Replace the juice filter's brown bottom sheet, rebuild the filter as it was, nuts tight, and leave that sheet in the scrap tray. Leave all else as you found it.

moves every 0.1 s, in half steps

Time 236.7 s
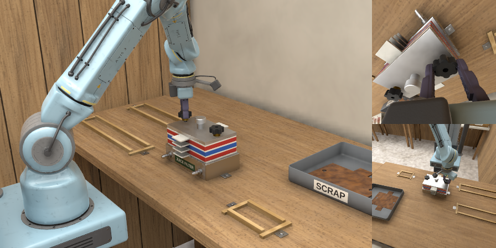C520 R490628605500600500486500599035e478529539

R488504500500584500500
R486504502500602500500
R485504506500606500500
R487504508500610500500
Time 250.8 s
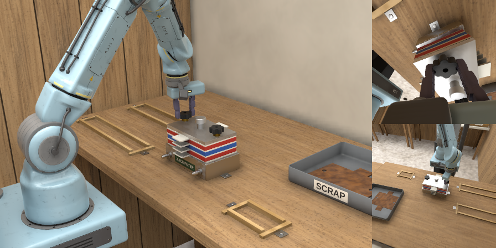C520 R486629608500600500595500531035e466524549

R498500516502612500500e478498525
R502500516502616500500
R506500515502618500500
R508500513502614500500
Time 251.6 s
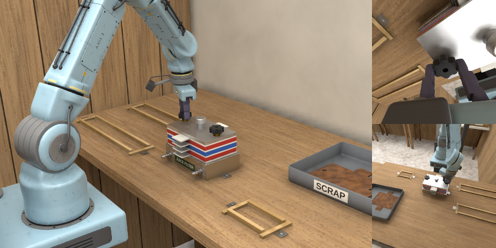C520 R489629613500600500516500401035e456525561

R517498497502616500500
R515498492502614500500
R514498490502616498500
R512498486502616498500e482500513
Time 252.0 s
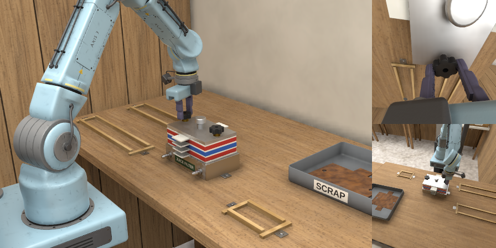C520 R492629613500600500443499418035e451525566

R509498483502614498500
R507498483502616498500
R503498482502616498500
R499498482500612498500
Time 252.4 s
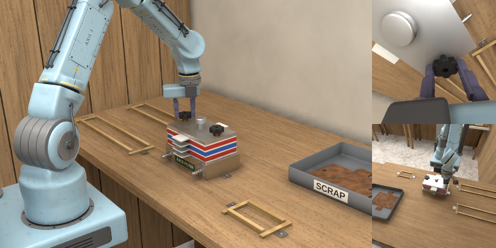C520 R494629610499600500400499491035e446526570

R498498488500576498500
R499498494500532498500
R500498498500506498500
R500498498
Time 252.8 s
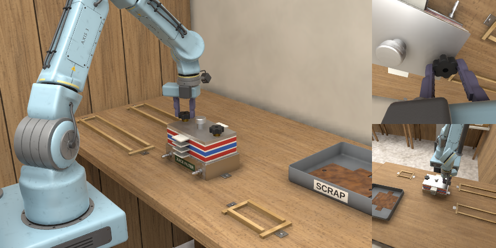C520 R494629608499600500407499536035e444526571

R500498498500498498512
R504498499500496498500
R509498497500490498500
R507500507500454498500
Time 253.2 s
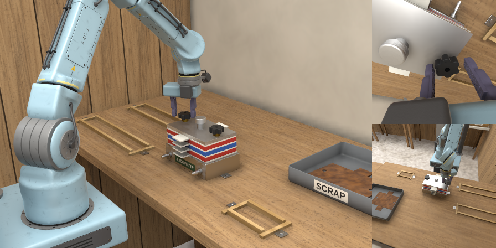C520 R495629607500600500406500534047e444526571

R505500517500412500500
R503500521500388500500
R497502522498384500500
R489500521498386500500
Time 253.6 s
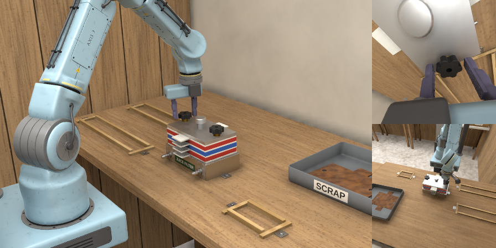C520 R495629611500600500408500460047e449526568

R485500520500384500500
R484500514500386500500
R480500511500386500500e524498477
R477500507498386500500e524496475
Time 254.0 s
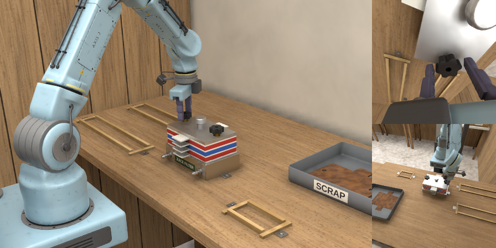C520 R491629615500600500472500404047e454526564

R478500501498386500500e520496477
R478500497500388500500
R479500491500386500500
R482500485500386500500
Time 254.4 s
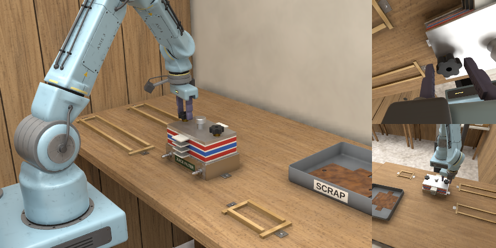C520 R487629614500600500554500416047e458525559

R484500483500384500500
R489502480498386500500
R493500479498388500500
R497500479500390500500
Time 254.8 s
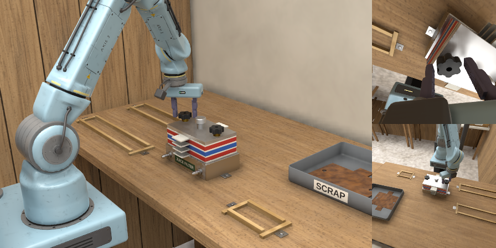C520 R484629610500600500597500477047e463524552

R501500478500390500500
R507500479500392500500
R511500481500392500500
R515502484500392500500
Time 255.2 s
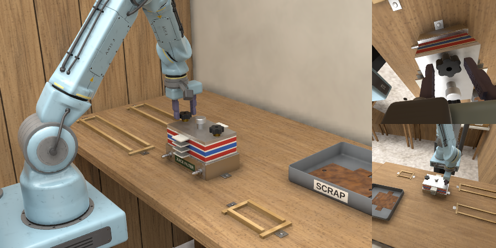C520 R485629605500600500576500564047e468525545

R516502486500394500500
R519500493500394500500e539518472
R520500499500396500500e540524476
R517500505500410500500e535522485
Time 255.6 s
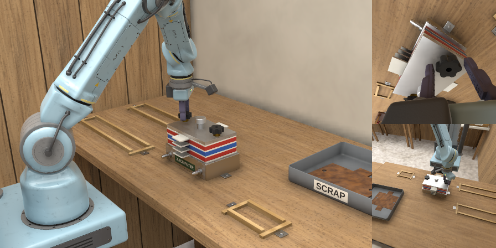C520 R489629604500600500507500600047e476528540

R510500504500448500500e519514493
R502500502500482500500
R500500500
hold
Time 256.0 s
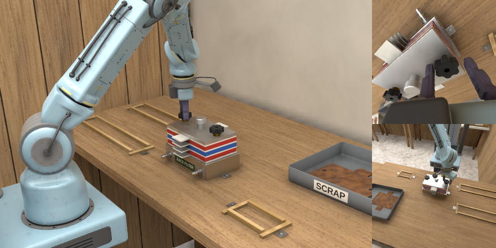C520 R491629604500600500483500599047e479530538

R500500500500502500460
R500500500500502500460
R500500500500500500460
R500500498500500500463
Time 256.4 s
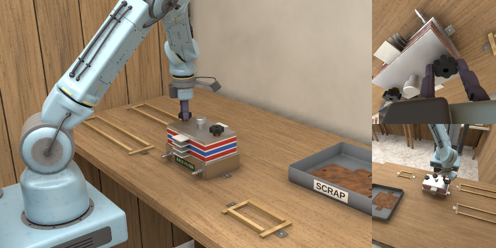C520 R490629605500600500484500599036e479530539

R501500496
hold
R499500496500514500500
R492500497500554500500
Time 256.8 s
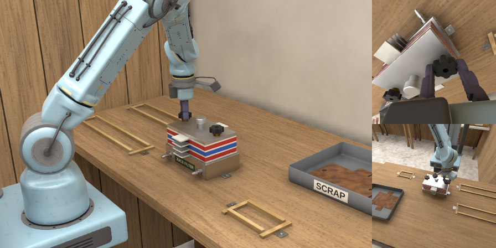C520 R490629605500600501487499599035e479530539

R486500500500588500500
R485500504500604500500
R485500506500606500500
R489500508500608500500
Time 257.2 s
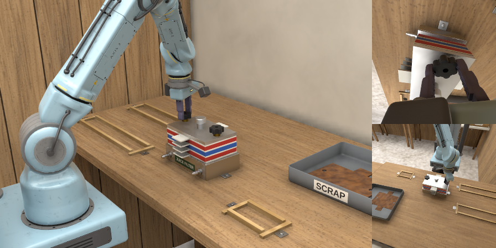C520 R487629606500600500556500583035e472526544

R490500511500608500500
R492500513502610500500
R494500513502612500500
R498500514502612500500
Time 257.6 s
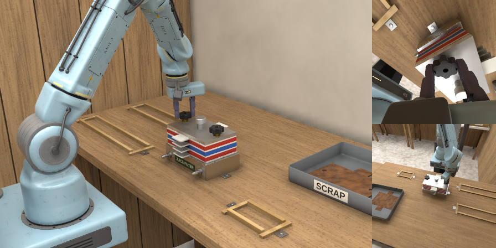C520 R486629608500600500599500516035e465524550

R502500516502616500500
R506500515502616500500e482500526
R508500513502618500500
R511500510502618500500
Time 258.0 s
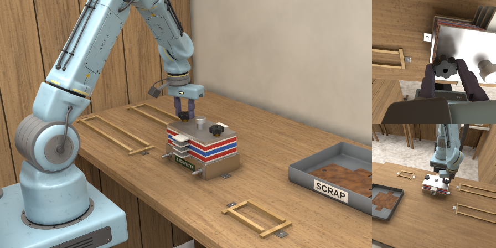C520 R487629612500600500575500434035e460524556

R513500508502614500500
R516500504502618500500
R516500500502618500500
R517500497502616500500
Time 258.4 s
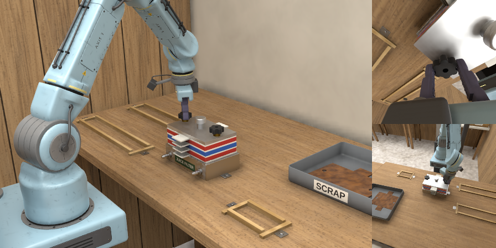C520 R490629613500600499498499400035e455525562

R515500494502616500500
R514500490502616498500
R512500488502614498500
R508500485502616498500
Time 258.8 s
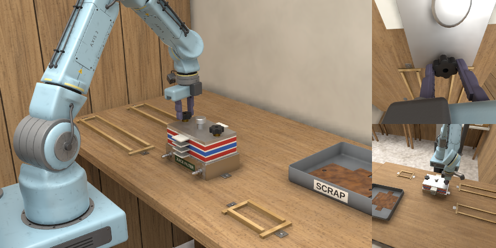C520 R493629612499600499423499437035e451526567

R507500483502616498500e476498510
R503500482502618498500
R499498482502618498500
R498498486500586498500
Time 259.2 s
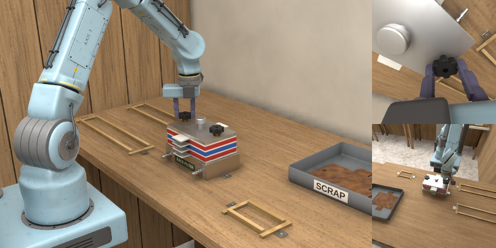C520 R494629608499600500402499519035e445526570

R499498494500538498500
hold
hold
R504498499500496498512
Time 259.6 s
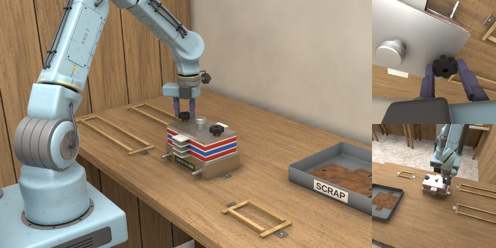C520 R494629607499600500407499535035e444526571

R508498499500484498500
R509500507500446498500
R505502517500408498500
R501500522500388500500
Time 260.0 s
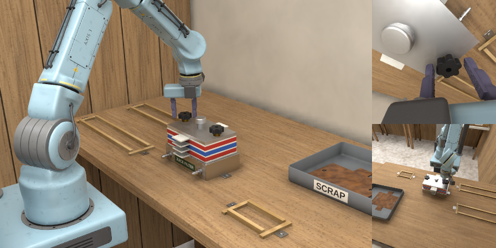C520 R496629609500600500400500498047e447526569

R494500523498384500500
R491500521498386500500
R485500518500384500500
R482500513500384500500
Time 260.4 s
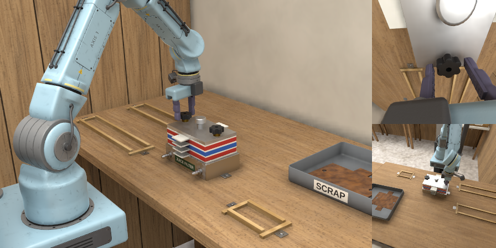C520 R494629613500600500437500422047e452526566

R478500509500384500500
R477500505498388500500e522496477
R478500501498386500500
R479502495500386500500
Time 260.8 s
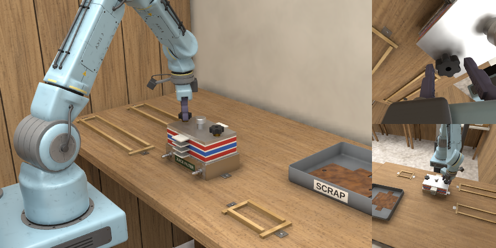C520 R489629615500600500518500402047e457525561

R479502491500384500500
R482500485500386500500
R484500483500386500500
R489500480498384500500
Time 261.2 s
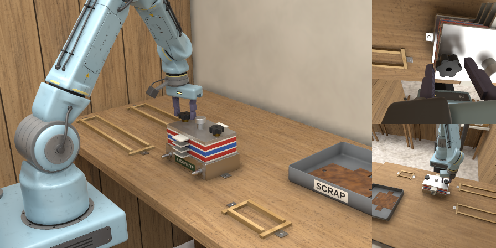C520 R485629612500600500587500450047e461524555

R493500479498384500500
R497500477500386500500
R504500476500390500500
R509500479500390500500
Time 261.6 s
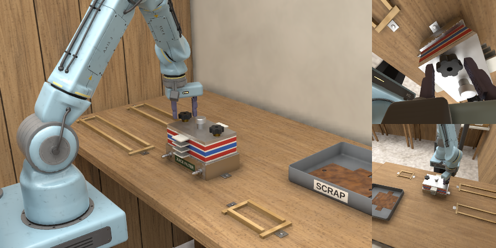C520 R484629608500600500597500522047e466524549

R513500482500390500500e536510465
R515502484500394500500e537514467
R516500486500394500500e537516469
R519500495500394500500
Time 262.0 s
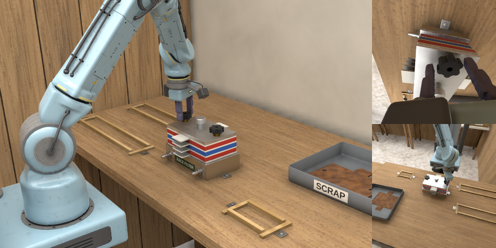C520 R487629604500600500542500591047e473527541

R520500501500394500500
R516502504498416500500
R510500504500456500500
R502500502
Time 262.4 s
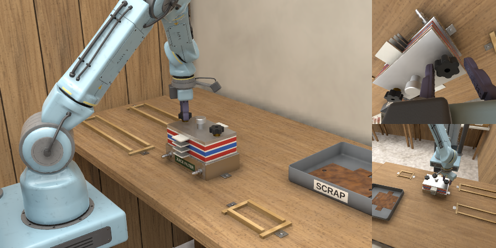C520 R491629604500600500484500599047e479530539

R500500500500500500500
hold
R500500500500502500460
R500500500500500500460
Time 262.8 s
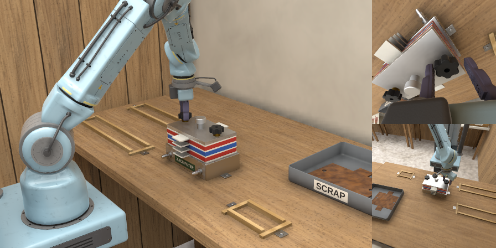C520 R491629604500600500484500599047e479530539

R500500500500500500460
R500500500500500500461
hold
hold
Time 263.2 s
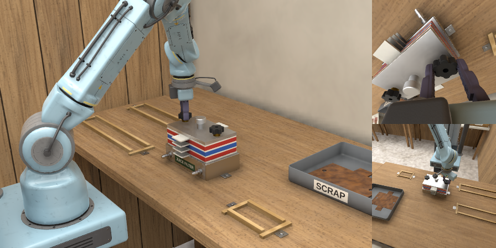C520 R491629605500600500484500599035e479530539

R497500495500520500500e484490510
R490500498500562500500
R486500500500596500500
R485500504500608500500
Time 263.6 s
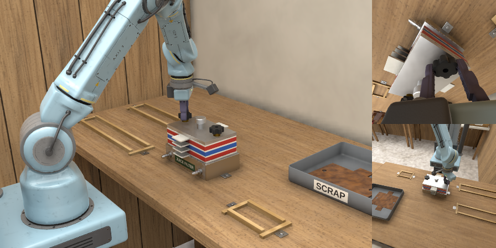C520 R489629605500600500522500597035e474528542

R485500506500610500500
R487500508500608500500
R490500511502610500500
R492500513502612500500
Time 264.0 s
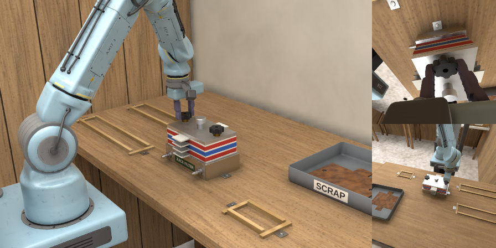C520 R486629607500600500586500550035e467525548

R496500516502614500500
R498500516502612500500
R502500514502612500500
R506500513502612500500
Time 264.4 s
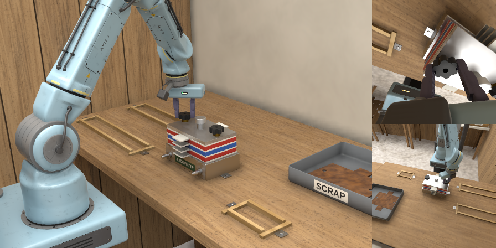C520 R486629610500600500595500469035e461524555

R508500511502610500500
R511500510502612500500
R513500508502612500500
R514500504502612500500
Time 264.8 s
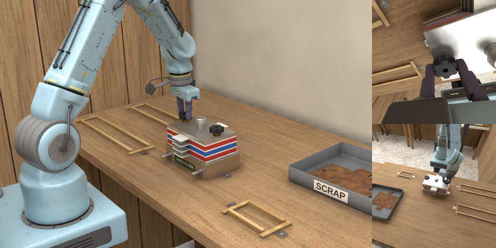C520 R488629613500600500541500409035e456525561

R516500500502612500500
R516500498502614500500
R515500494502612500500
R513498492502612498500
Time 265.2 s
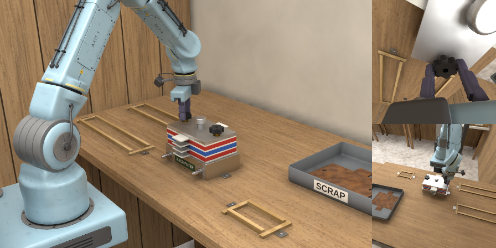C520 R492629613500600499460499408035e452525566

R512498490502606498500
R508498489502590498500
R506498489502580498500
R504498488502572498500
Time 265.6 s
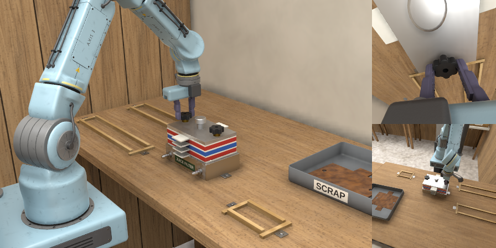C520 R494630611499600500414499449035e448526569

R502498488502572498500
R502498488500572498500
R500498488500574498500
R498498488500576498500
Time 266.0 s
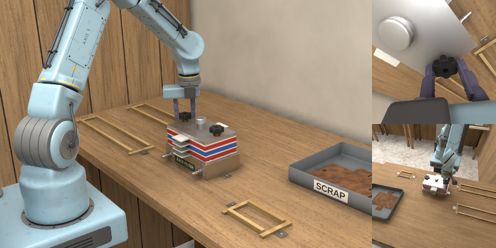C520 R494630609500600500400500504035e444526572

R498498490500566500500
R499498494500540500500
R498498498
hold
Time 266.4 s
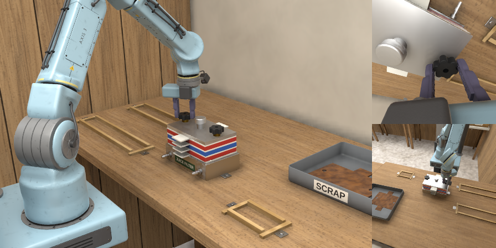C520 R494630607500600500405500532036e442526573

hold
hold
R500498500500506500520
hold
hold
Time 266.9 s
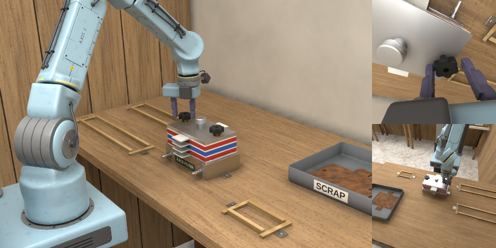C520 R494629607500600500406500534049e441526573

hold
hold
R500486500
R502466498500498500500
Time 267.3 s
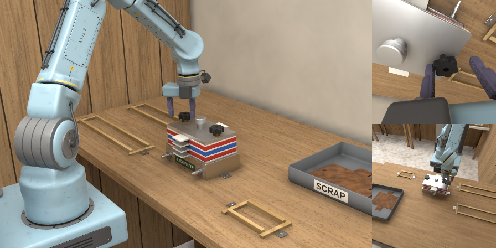C520 R494629607500600500406500534056e441526573

R495450493500474500500
R484442487500442500500
R474442484500420500500
R470444483500408500500
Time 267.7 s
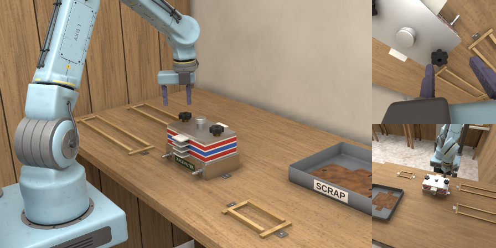C520 R492618606500600500400500506056e438519563

R471448481498404500500
R471450481498406500500
R476460484498420500500
R482474487498438500500
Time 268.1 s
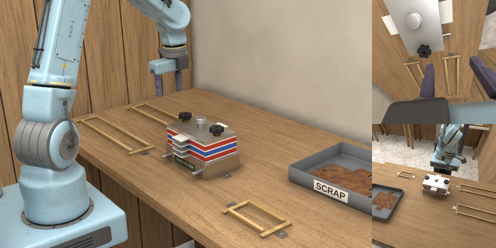C520 R485606601501600500424501435056e436513551

R489488494500462502500
hold
hold
hold
